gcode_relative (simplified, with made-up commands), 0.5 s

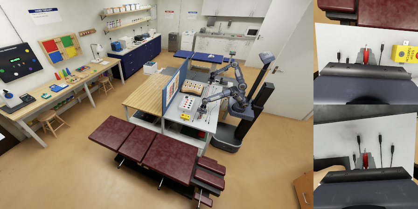R 496 -348 86, 0 -35 -94, -100 0 0, 11. L 493 549 88, 0 34 -94, 100 0 0, 11. Base. Camera 474 1802 1270, 34 -69 -64, -90 -43 -2

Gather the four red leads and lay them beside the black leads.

T1 G91 G1 X-1.6 Y1.7 Z-64.4 A0.0 B0.0 C0.0 S0.2
T2 G91 G1 X-1.1 Y4.9 Z-66.2 A0.0 B0.0 C0.0 S0.2
